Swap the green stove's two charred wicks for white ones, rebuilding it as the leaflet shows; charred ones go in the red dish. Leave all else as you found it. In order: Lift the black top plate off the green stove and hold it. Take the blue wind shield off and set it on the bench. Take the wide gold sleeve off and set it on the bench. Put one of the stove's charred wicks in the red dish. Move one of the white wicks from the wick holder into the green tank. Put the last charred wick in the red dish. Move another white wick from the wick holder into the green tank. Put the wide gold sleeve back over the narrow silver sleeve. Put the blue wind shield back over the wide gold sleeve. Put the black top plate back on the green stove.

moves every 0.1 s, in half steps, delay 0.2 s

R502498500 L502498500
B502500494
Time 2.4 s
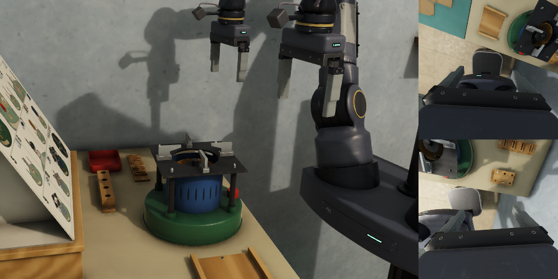C520 R516564546500600500449500586110e588503578 L546555453500600500449500586110e622497435

B505502480
L502500500 B510503462
B514504448
B516504441
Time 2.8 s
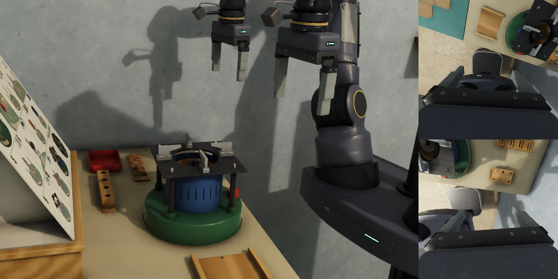C520 R518564551500600500454500589110e590503579 L542555457500600500454500589110e617497434

B517505440
B515504447
B510503461
B505501480
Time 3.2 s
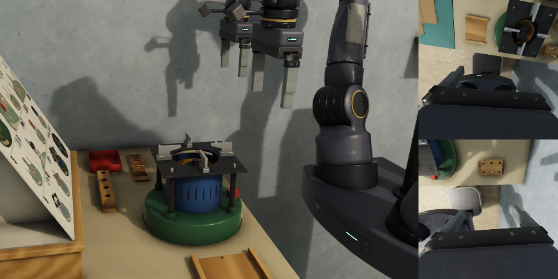C520 R522564564500600500470500595110e599503579 L530555466500600500470500595110e600497431

hold
hold
hold
hold
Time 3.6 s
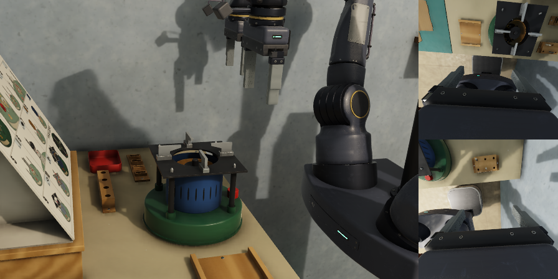C520 R523564567500600500473500596110e601503579 L528555469500600500473500596110e597497431

L500506500500494500479
L496512503500488500500
L491524508500480500500
L488534510500470500500
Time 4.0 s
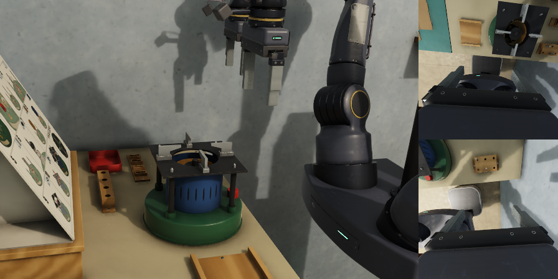C520 R523564567500600500473500596110e600503579 L527557469500600500469500595110e596497432

L484542511500464500500
L482544511500462502500
L480546512500460502500
L480546514500460500500
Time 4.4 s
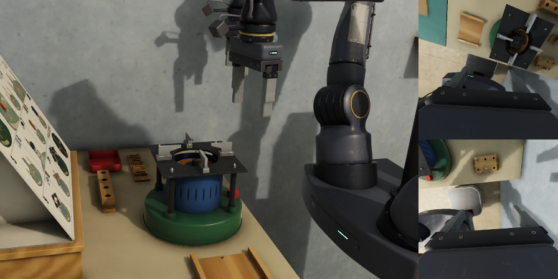C520 R523564567500600500473500596110e600503579 L523565472500600500447500585089e592498435

L482546513500460500500
L482544511500462502500
L482542511500462502500
L484540511500466500500
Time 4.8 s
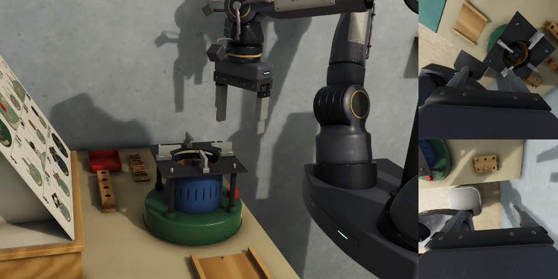C520 R523564567500600500473500596110e600503579 L519575475500600500424500565089e587499440

L489528508500474500500
L494516503500484502500
L500506500
hold
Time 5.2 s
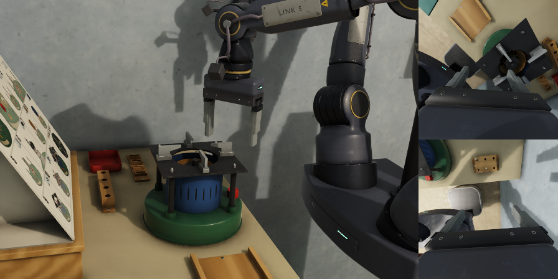C520 R523564567500600500473500596110e600503579 L516582477500600500413500549089e583501443

L502498500
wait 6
L504498497
L506498497
hold
hold
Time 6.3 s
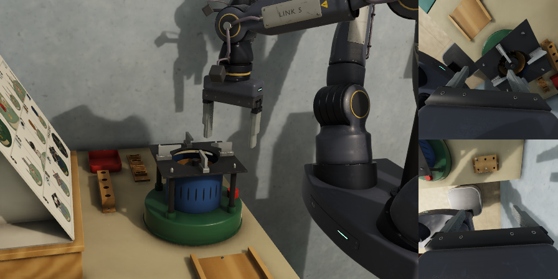C520 R523564567500600500473500596110e600503579 L516582477500600500413500549089e583501443

hold
L506510499
L510524500502498500500
L513546502
L513560502
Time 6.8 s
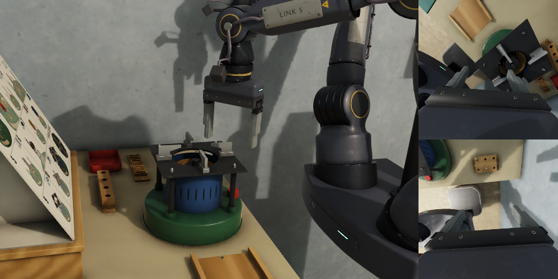C520 R523564567500600500473500596110e600503579 L516584477500600500413500549089e583501443

L508558501
L504544497
L502532498
L502524500
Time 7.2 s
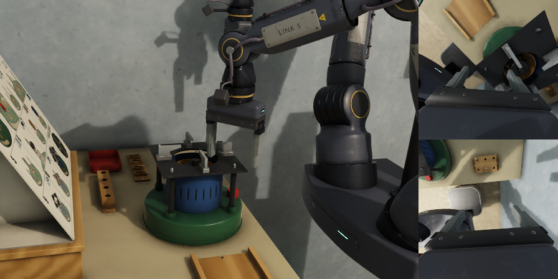C520 R523564567500600500473500596110e600503579 L518595477500600500412500548089e580502445

L504512499
L504502497
hold
hold
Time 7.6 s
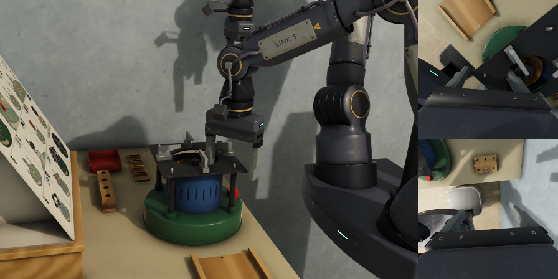C520 R523564567500600500473500596110e600503579 L518600477500600500412500548089e579503445

L502498500500500500460
L502498500500500500460
L504498499500500500460
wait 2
L502498500500500500460
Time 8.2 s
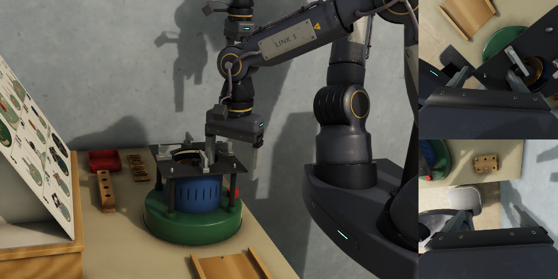C520 R523564567500600500473500596110e600503579 L518600477500600500412500548084e579503445

L502498500500500500490
L502498498500500500490
L502498498500500500490
hold
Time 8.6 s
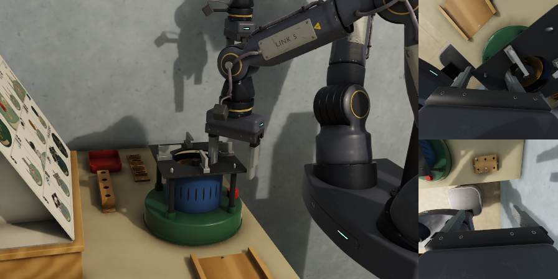C520 R523564567500600500473500596110e600503579 L518600477500600500412500548075e579503445

hold
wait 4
R498504486500500500460 L504490499
R491510471500500500460 L504478497
R481520447500500500460 L505464493
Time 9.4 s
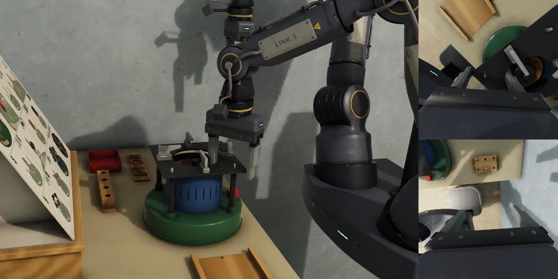C520 R523564566500600500473500596110e600503579 L518599477501600500412501548075e579503445

R473530426 L509456482
R467536412500500502460 L523464455
R464540407500500502460 L534474429
R463540405500500500460 L542486412
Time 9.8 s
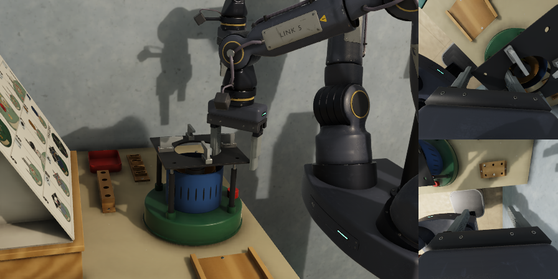C520 R516571552500600500473500596074e590500574 L520592473501600500412501548075e584501441

R461540405498500500460 L546494405
R461540405498500502463 L548498402
R461542403 L549498398
R461540405 L548498400
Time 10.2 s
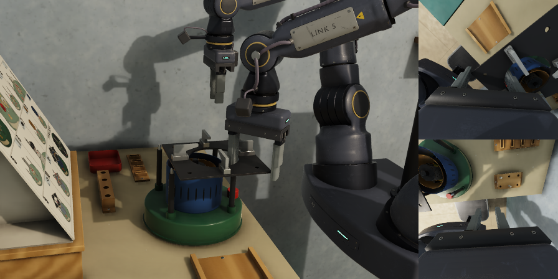C520 R508580531500600500473500596017e575498563 L530591453501600500412501548075e596498430

R461540405 L548498400
R463536413 L548498402
R466534421 L548498402
R476524443 L545498409
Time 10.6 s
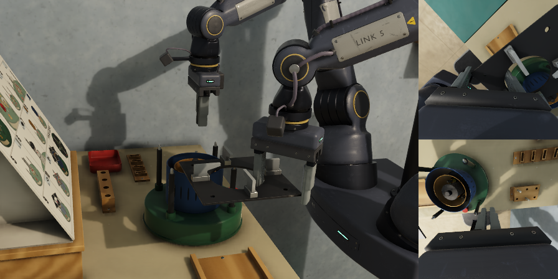C520 R499589511500600500473500596007e560499549 L540592431501600500412501548075e609497421

R486514466 L539498418
R493506485 L530498440
R499500496 L519498466
L509496484
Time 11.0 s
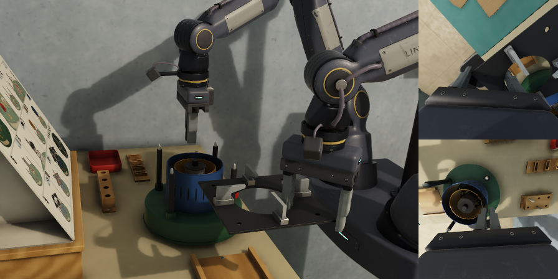C520 R495593502500600500473500596007e554502543 L548592414501600500412501548075e618498417

hold
hold
L500496502503498504500
L500496502
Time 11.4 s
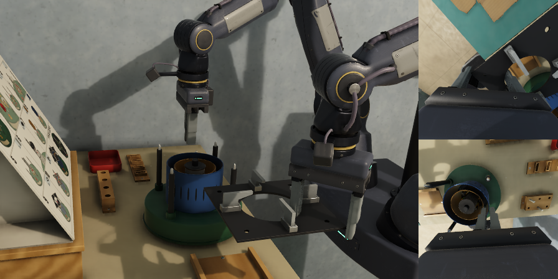C520 R495593502500600500473500596007e554502543 L549592411501600500412501548075e619498417

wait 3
L500496502
R502498502 L499496504
hold
hold
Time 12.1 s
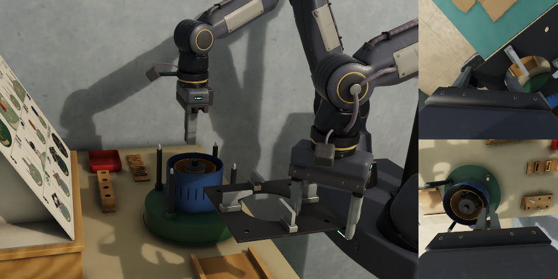C520 R495593502500600500473500596007e554502543 L549592411501600501412500547075e619498417

hold
R502510502
R500522502
R499530504
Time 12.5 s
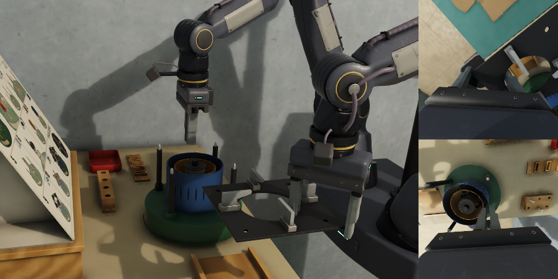C520 R495593502500600500473500596007e554502543 L549592412501600501412500547075e618498417

R498534502
R502532502
R502528502
R502524502500500500500
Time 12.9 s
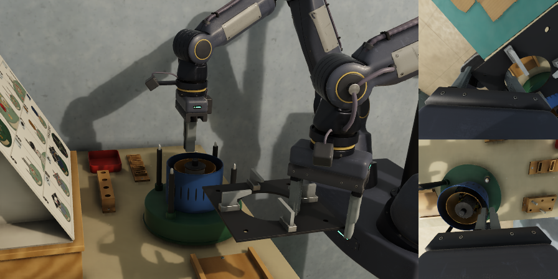C520 R495600502500600500473500596007e551503541 L549592412501600501412500547075e619498417

R502520502
R502510500
hold
hold
